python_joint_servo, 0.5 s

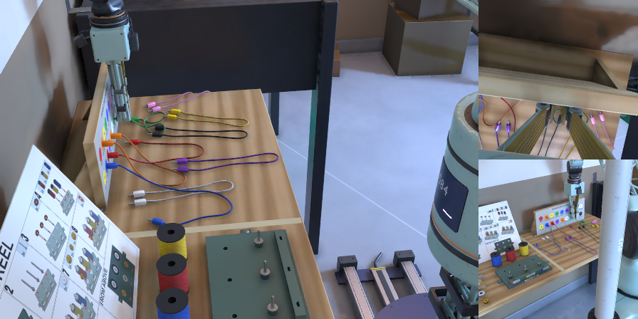R joints 25 55 83 0 43 -26, 850 -389 75, 0 0 -100, 2 -100 0, 11. Torso joints 160. Base. Camera 649 901 766, -6 -83 -56, -100 9 -2
arm.servo_j([0.441, 0.952, 1.444, -0.005, 0.745, -0.461])
arm.gripper.move(0.011)
torso.move(0.160)
base.move(0.000, 0.000, 0.000)

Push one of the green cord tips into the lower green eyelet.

arm.servo_j([0.437, 0.965, 1.414, -0.004, 0.762, -0.457])
arm.gripper.move(0.006)
